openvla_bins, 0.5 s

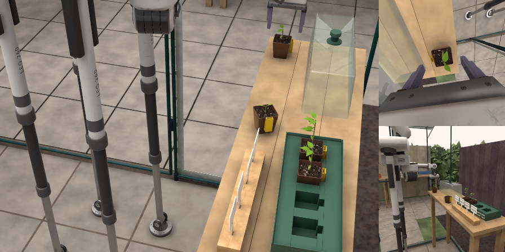R 304 -318 1734, 0 77 64, -97 -16 20, 89. Base. Camera 958, 0 -78 -63

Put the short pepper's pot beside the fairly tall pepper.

129 139 137 128 128 128 205 128 128 128
